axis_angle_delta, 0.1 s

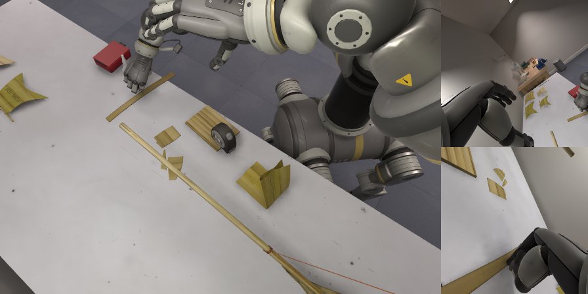R 723 -47 764, 27 -8 -96, 39 92 4, 0, tips 18 37 67, 15 38 104, 5 37 63, -8 34 56, -19 33 51. L 571 272 1206, 37 -26 -89, -74 50 -45, 66, tips 12 0 104, 18 -79 105, 4 -78 106, -11 -79 102, -23 -80 90. Camera 578 566 1466, -8 -48 -87, -99 14 1

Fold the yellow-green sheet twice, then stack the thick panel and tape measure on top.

right position: 2.2 0.7 -0.1; thumb: 0.1 0.0 0.1; index: 0.0 0.2 0.2; middle: 0.0 0.0 0.0; ring: 0.0 0.0 0.0; little: 0.0 0.0 0.0
left position: 0.0 0.0 0.0; gripper: 6.6; index: 0.0 0.0 0.0; middle: 0.0 0.0 0.0; ring: 0.0 0.0 0.0; little: 0.0 0.0 0.0
